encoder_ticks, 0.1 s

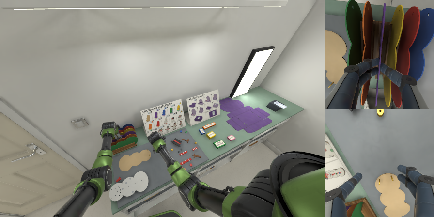R joints -21 14 80 -18 -58 -152, 594 -57 956, 0 0 -100, -100 5 0, 79, tips 0 -49 146, 12 48 147, -12 48 147. L joints 1 33 54 -4 -47 -166, 735 233 980, 2 -8 -100, 98 21 0, 0, tips 0 6 144, 12 -7 146, -12 -7 146. Torso joints 807. Base. Camera 117 -17 1819, 72 -16 -68, -21 -98 0
1812,2206,2960,1847,1392,323,79,0,-49,146,12,48,147,-12,48,147,2065,2429,2662,1999,1511,160,0,0,6,144,12,-7,146,-12,-7,146,807,0,0,2048

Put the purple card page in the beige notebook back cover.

1812,2206,2960,1847,1392,323,79,0,-49,146,12,48,147,-12,48,147,2065,2421,2697,2001,1485,158,0,0,-14,132,12,11,137,-12,10,137,807,0,0,2048
